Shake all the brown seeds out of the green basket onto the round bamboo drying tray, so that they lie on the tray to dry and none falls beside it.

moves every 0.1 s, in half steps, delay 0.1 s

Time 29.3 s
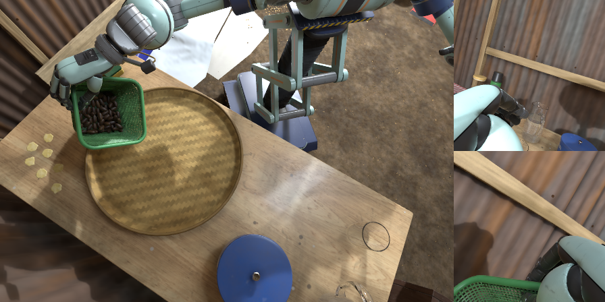C571 R425620317457583464428445458000t517548622i520559625m504559622r488558619e464639417 L642597337423555468481527594096t515512623i521394624m504394625r487393622e720643397

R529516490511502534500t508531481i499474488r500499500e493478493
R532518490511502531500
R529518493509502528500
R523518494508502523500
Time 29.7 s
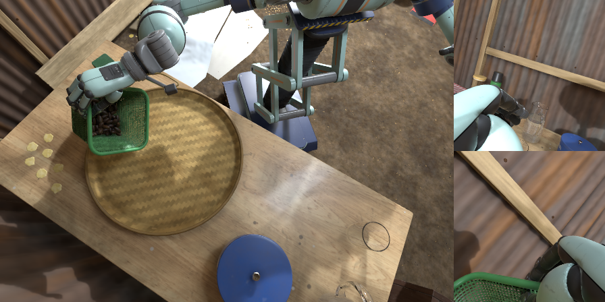C571 R430624314438573471442432454000t518548622i521560625m504559622r488557619e464637418 L642597336423555468481527594096t515512623i521394624m504394625r487393622e720643397

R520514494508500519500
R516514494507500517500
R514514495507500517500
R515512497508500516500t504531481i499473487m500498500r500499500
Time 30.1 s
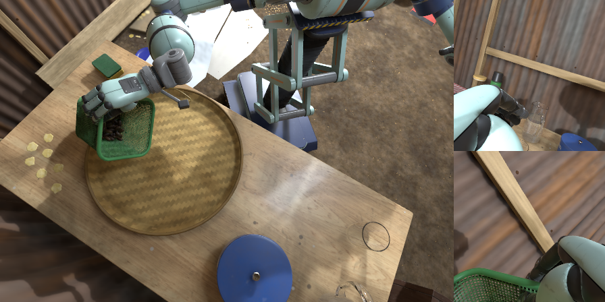C571 R434627313427564476452427451000t520548622i520560625m504558622r488557619e463636418 L642597337423555468481527594096t515512623i521394624m504394625r487393622e720643397

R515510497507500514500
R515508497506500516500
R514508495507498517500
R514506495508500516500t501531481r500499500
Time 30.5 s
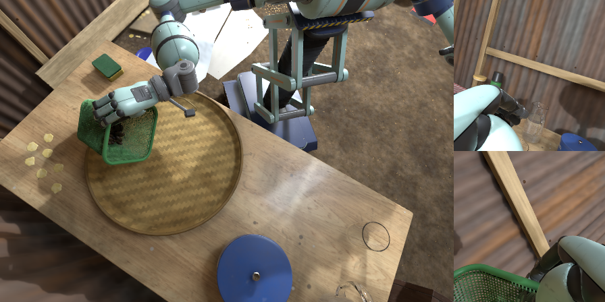C571 R437630312420556479461424447000t521548622i521560625m504557622r488556619e462634417 L642597336423555468481527594096t515512623i521394624m504394625r487393622e720643397

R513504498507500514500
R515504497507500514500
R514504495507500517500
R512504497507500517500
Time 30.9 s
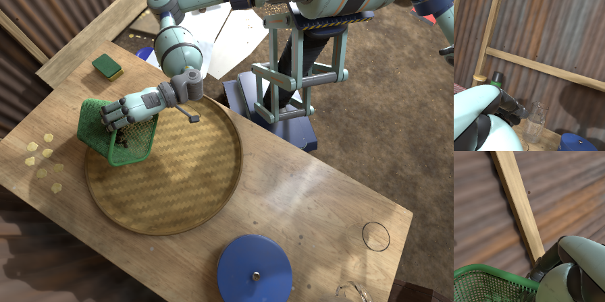C571 R439631310415549481469424443000t520548622i521560625m504557622r488556619e462632415 L642597337423555468481527594096t515512623i521394624m504394625r487393622e720643397

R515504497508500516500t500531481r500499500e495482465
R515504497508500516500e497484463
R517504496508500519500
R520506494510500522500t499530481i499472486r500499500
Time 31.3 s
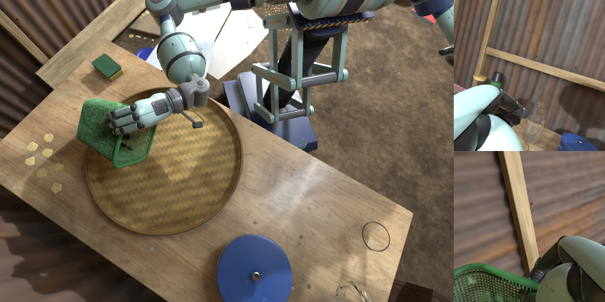C571 R443632309408537484480424438000t520548622i521560625m504557622r488555619e461630412 L642597336423555468481527594096t515512623i521394624m504394625r487393622e720643397

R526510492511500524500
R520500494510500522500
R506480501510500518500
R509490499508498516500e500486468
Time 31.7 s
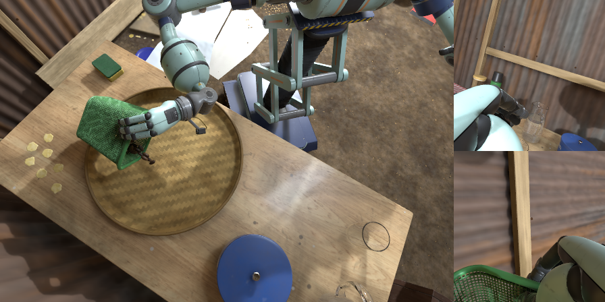C571 R447632307403522487493426433000t519548622i520560625m504557622r488554619e460626408 L642597336423555468481527594096t515512623i521394624m504394625r487393622e720643397

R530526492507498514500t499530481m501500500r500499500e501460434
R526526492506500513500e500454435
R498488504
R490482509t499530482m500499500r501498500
